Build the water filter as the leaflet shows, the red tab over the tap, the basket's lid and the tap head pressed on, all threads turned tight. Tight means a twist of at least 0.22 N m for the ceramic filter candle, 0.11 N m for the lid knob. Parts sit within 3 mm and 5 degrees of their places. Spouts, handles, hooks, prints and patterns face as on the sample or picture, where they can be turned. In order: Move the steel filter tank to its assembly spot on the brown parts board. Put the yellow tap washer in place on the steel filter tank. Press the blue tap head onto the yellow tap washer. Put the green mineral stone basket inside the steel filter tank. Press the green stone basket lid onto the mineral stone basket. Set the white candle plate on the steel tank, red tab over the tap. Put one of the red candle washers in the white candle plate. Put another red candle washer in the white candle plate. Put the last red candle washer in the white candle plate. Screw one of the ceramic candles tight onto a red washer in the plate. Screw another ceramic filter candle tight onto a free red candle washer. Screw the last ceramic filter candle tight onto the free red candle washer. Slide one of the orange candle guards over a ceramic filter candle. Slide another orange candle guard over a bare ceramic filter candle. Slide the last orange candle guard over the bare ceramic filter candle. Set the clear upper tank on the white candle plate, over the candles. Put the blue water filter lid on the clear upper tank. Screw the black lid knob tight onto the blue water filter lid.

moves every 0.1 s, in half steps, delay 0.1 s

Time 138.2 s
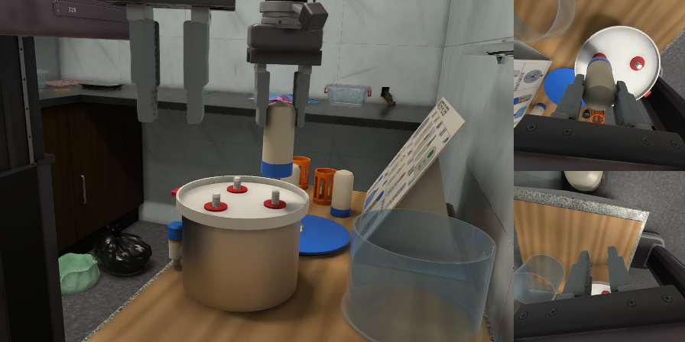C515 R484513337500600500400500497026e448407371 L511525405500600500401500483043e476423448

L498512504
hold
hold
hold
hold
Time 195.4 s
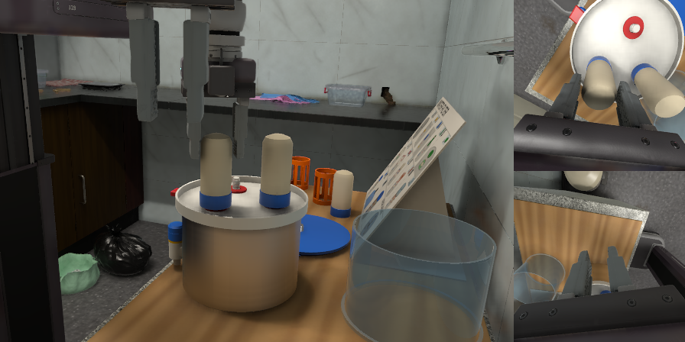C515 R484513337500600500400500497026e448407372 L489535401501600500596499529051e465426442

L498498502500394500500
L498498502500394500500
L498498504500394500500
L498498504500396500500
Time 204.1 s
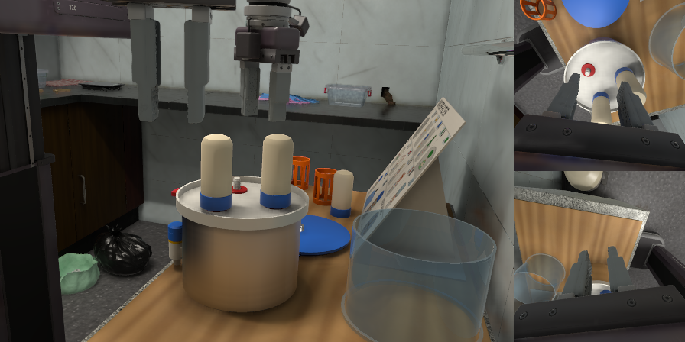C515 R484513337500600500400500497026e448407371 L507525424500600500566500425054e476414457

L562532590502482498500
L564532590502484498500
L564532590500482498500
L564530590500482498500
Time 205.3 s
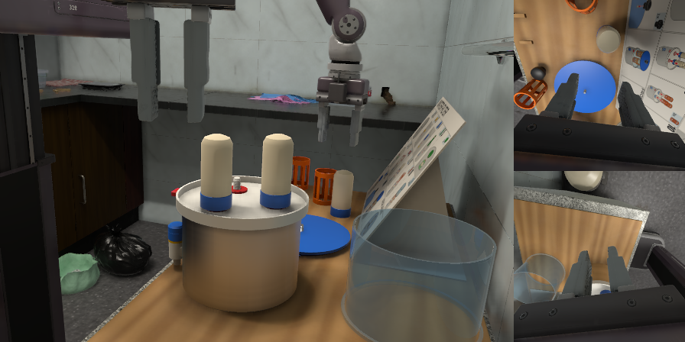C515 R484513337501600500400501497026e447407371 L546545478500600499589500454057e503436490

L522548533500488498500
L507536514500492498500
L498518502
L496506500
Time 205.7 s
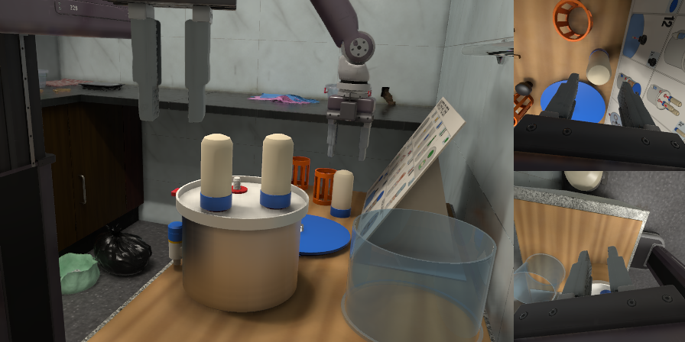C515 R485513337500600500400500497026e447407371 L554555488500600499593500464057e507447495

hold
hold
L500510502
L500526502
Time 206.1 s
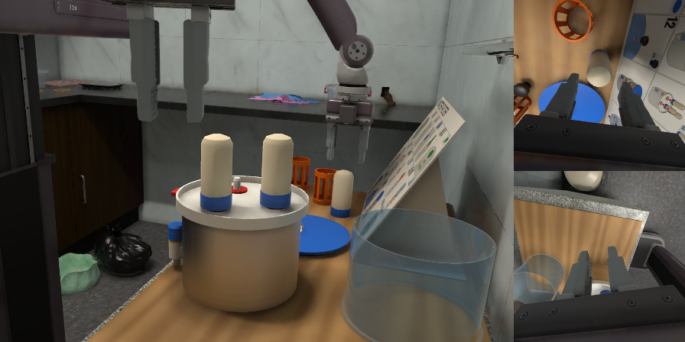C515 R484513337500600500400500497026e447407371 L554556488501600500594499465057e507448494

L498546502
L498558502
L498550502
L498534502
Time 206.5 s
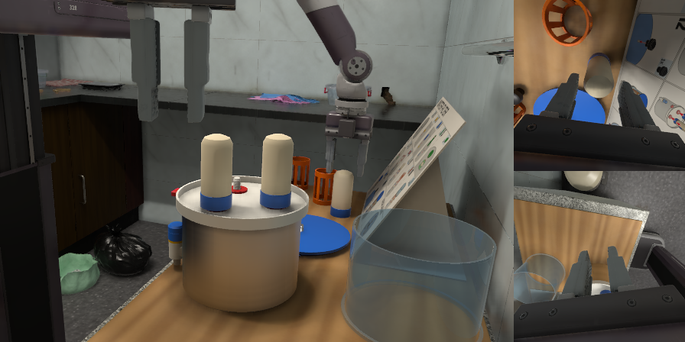C515 R484513337500600500400500497026e447407371 L554565488500600500594500465057e507457494

L498516502
hold
hold
L498496500502502500482
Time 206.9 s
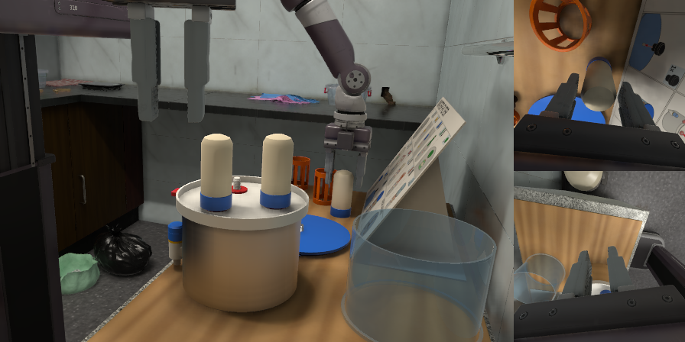C515 R484513337500600500400500497026e447407371 L554570488501600500594499465057e507462495

hold
L498498500500500500500
hold
hold
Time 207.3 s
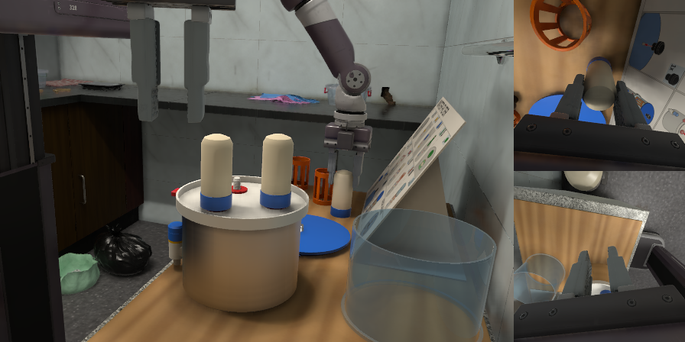C515 R484513337500600500400500497026e447407371 L554570488500600501594500465043e506462494

L498498502500500500495
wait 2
L498486500
L496474498500496498500
L489460491500474498500
L478452477500452500500
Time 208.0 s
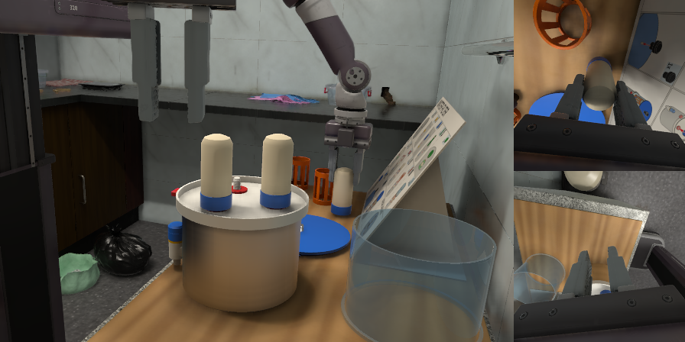C515 R485513337500600500400500497026e447407371 L554568488501600501594499466043e507459494

L461446458500444502500
L446444443500446502500
L437444432498452500500
L435446428498458500500
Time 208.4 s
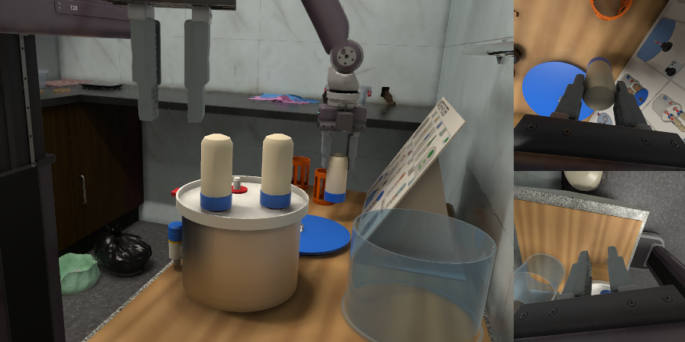C515 R484513337500600500400500497026e447407371 L547557480501600501600499503043e504445488

L435448428500456502500
L435450430500450502500
L433452428498446502500
L433452428498444502500
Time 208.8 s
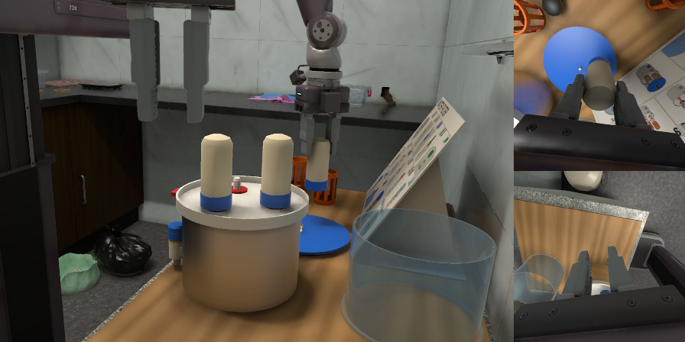C515 R484513337500600500400500497026e448407371 L533547464502600501593498536043e497431478

L435450428498444502500
L435450428498444502500
L433452428498444502500
L433452428500446500500
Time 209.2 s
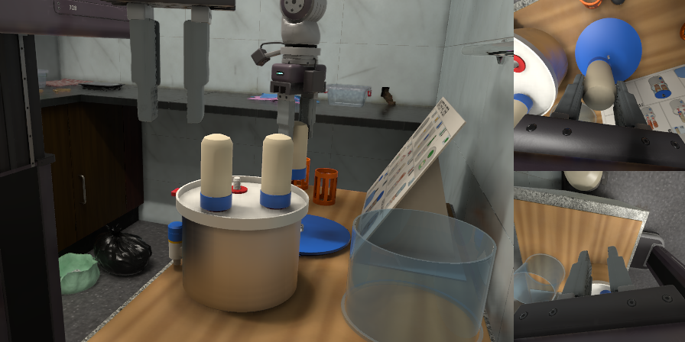C515 R484513337500600500400500497026e448407371 L521538450501600500574499567043e487420469

L433452428500452500500
L435454428498456502500
L437460430498454502500
L442468436498448502500
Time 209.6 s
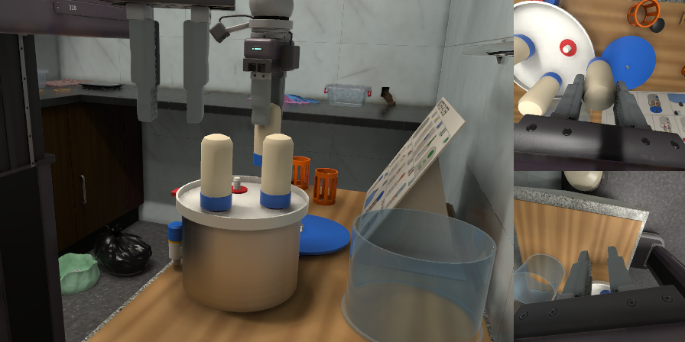C515 R484513337500600500400500497026e448407371 L506527433501600500541499591043e476413461

L455486451498442500500
L472502470498442500500
L485516487500458502500
L494522498500478500500
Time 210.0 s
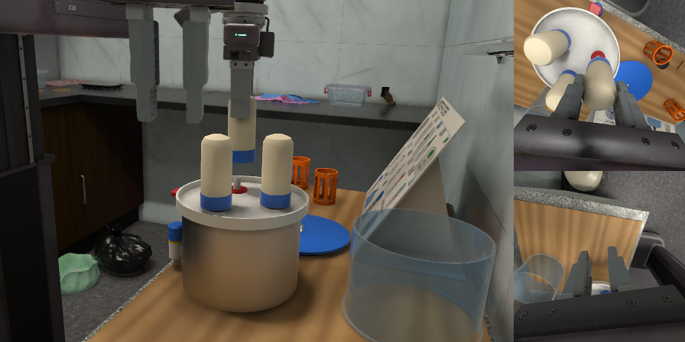C515 R484513337500600500400500497026e448407371 L496524422501600500501500600043e470411455

L498516502
L498504502498498500500
hold
hold
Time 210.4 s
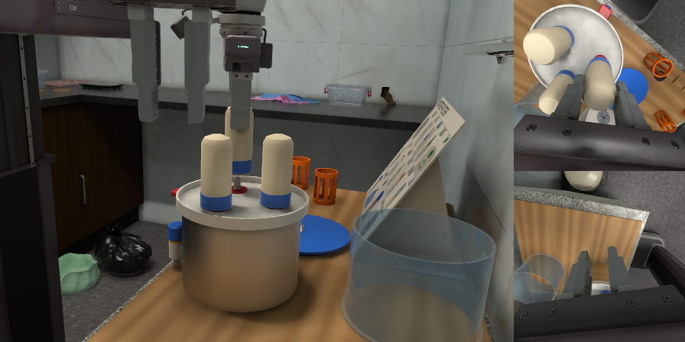C515 R484513337500600500400500497026e448407372 L496528421500600500491500600043e470414454

L498504504
L498510506
L498512506
L498512504
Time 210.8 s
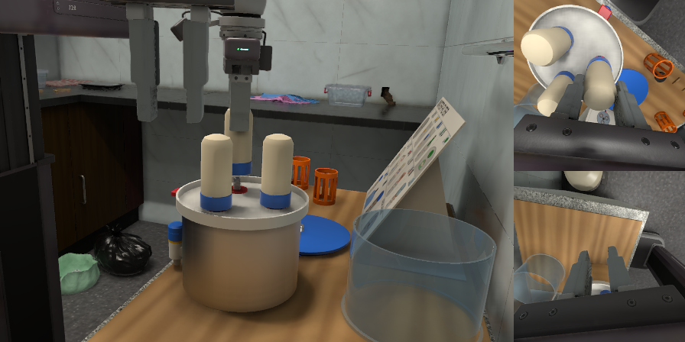C515 R484513337500600500400500497026e448407371 L496529421500600500491500600043e470415454

L498514502
L498516502
L498516502
L498516502
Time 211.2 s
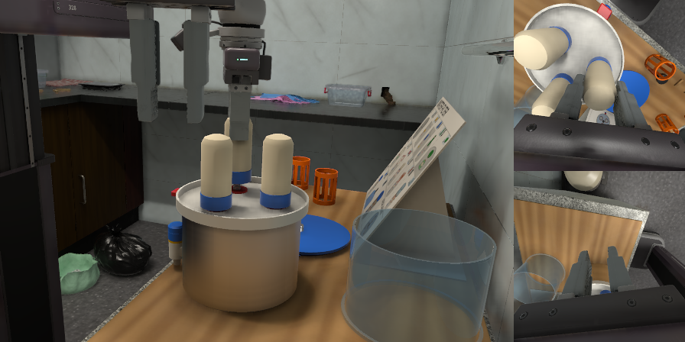C515 R484513337500600500400500497026e448407371 L496532421500600500491500600043e471417453

L498510504
L498504504
hold
hold
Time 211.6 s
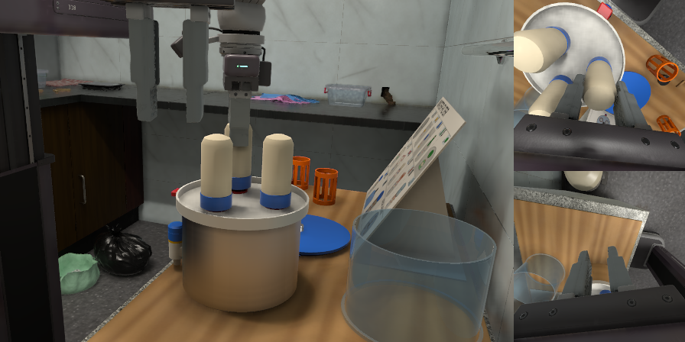C515 R484513337501600500400500497026e448407371 L496534421500600500491500600043e472419452

L498508504500516500500
L498512504500536500500
L498512504500564500500
L498512504500588500500
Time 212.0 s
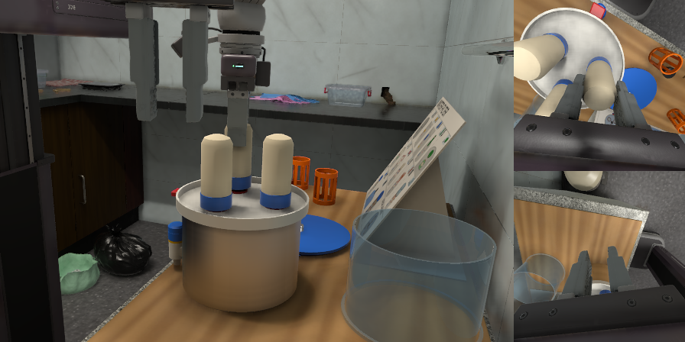C515 R484513337501600500400501497026e448407371 L496534421500600500509500600043e472419452

L498512504500600500500
L498512502500604500500
L498512502500604500500
L498512502500602500500
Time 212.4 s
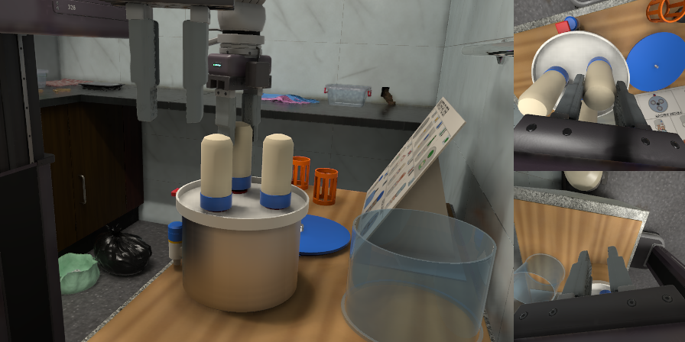C515 R484513337500600500400500497026e448407371 L496534421500600500573500568043e472419452

L498512502500602500500
L498512502500604500500
L496512502500604500500
L496512502500604500500
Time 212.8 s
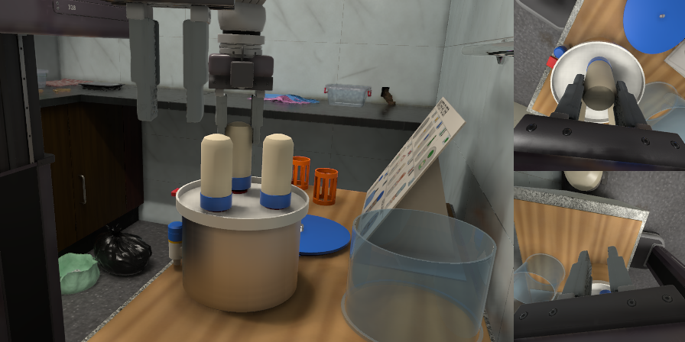C515 R484513337501600500400500497026e448407371 L496534422500600500600500509043e472419452

L496512502500604500500
L496512502500604500500
L496512502500604500500
L496512502500604500500
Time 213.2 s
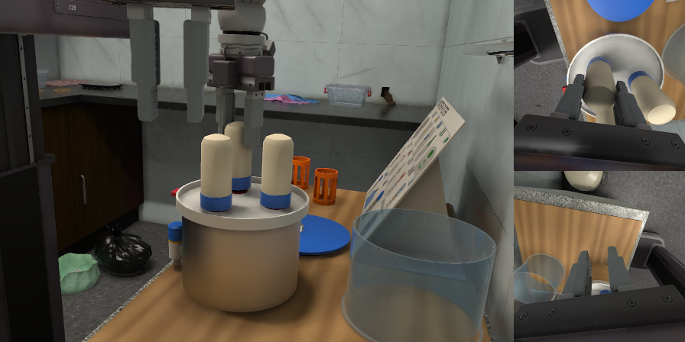C515 R484513337500600500400500497026e448407371 L496534421501600500572499431043e472419452

L496510502500602500500
L494510502500602500500
L494510502500604500500
L494510502500604500500
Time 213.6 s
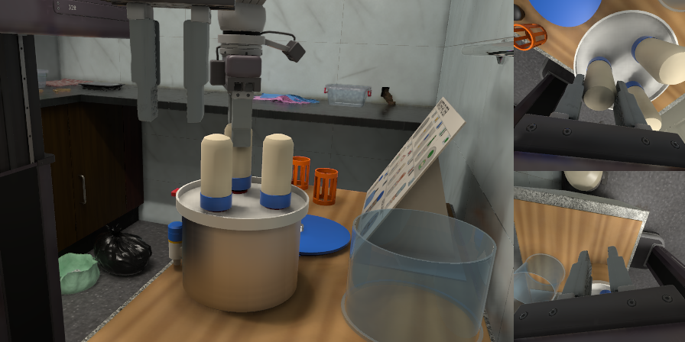C515 R484513337500600500400500497026e448407371 L496534421501600500505500400043e472419452

L494510504500600500500
L494510504500590500500
L494510504500558500500
L494512504500526500510
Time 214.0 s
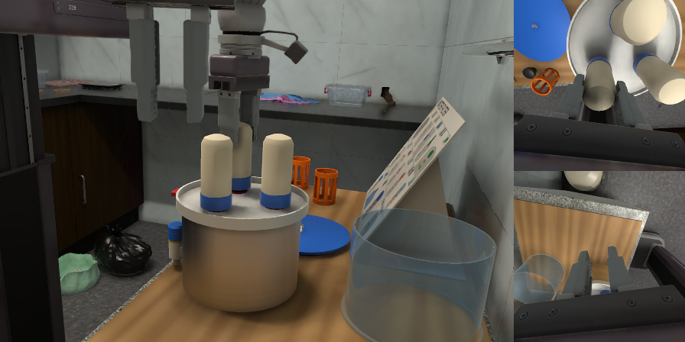C515 R484513337500600500400500497026e448407371 L496534421501600499441500419043e472419452

L496512504500508500508
hold
L498498502
L498496504500498500500
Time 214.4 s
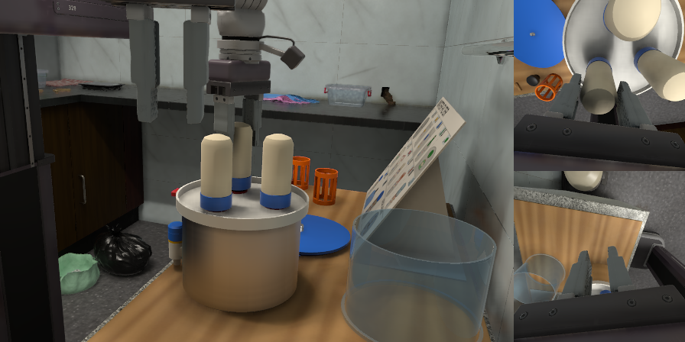C515 R484513337500600500400500497026e448407371 L496536421501600500437500423051e472420451

L498490504500484500500
L498486502498466500500
L498490502498434500500
L500496502500406500500
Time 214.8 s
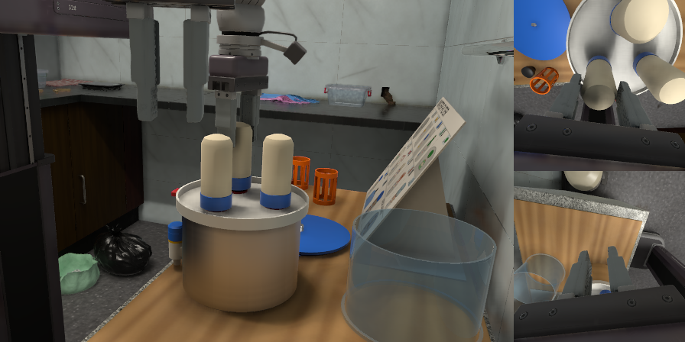C515 R484513337500600500400500497026e448407372 L495534421501600499452499412051e472419452

L500500502500392500500
L498500502500390500500
L498498504500390502500
L498498502500390500500
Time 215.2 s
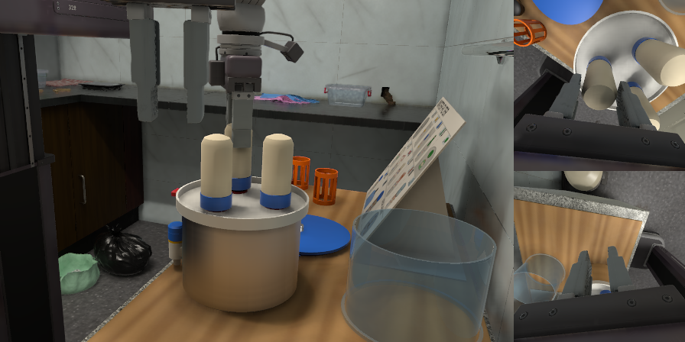C515 R484513337500600500400500497026e448407371 L496535421501600499519499402051e472419452

L498498502500390500500
L498498502500390500500
L500498502500390500500
L498500502500390500500
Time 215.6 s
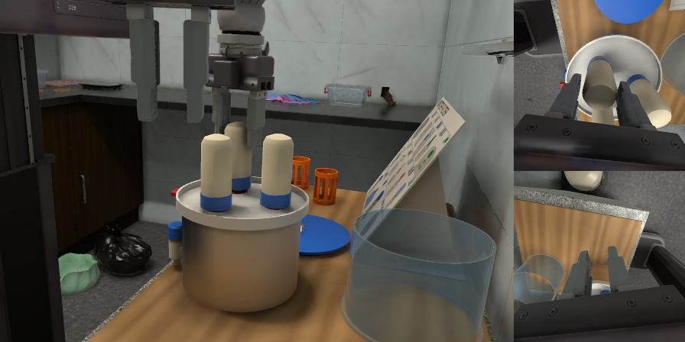C515 R484513337500600500400500497026e448407371 L496534421500600499585499447051e472419452

L498500504500390500500
L498498504500390500500
L498498502500390500500
L498498502498390500500
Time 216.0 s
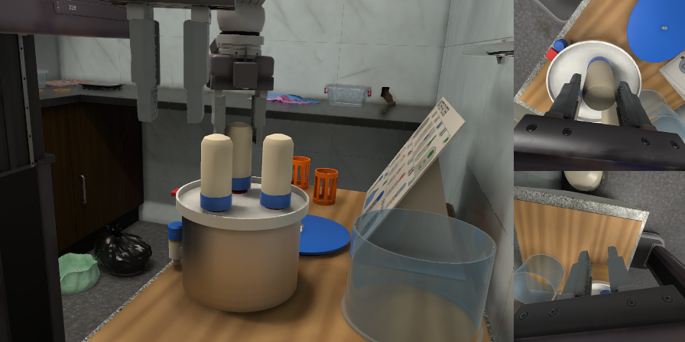C515 R484513337500600500400500497026e448407371 L496535421501600500597499525051e472419452

L500498502498390500500
L500498502500390500500
L498498502500390502500
L498498502500390500500
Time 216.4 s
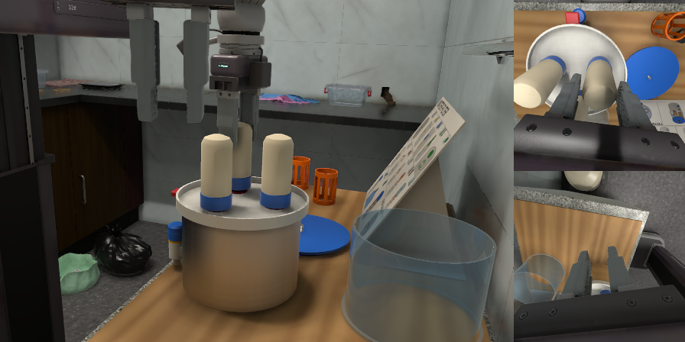C515 R484513337500600500400500497026e448407371 L496534421501600500538500592051e472419452

L498498504500390500500
L498498504500390500500
L498498502498390500500
L498500502498390500500
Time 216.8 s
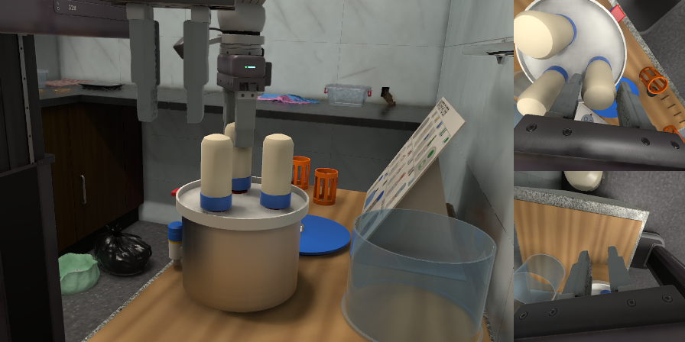C515 R484513337500600500400500497026e448407371 L496534421500600500459500591051e472419452

L498500502500390500500
L498498502500394500500
L500498502500412500500
L500498504500436500500
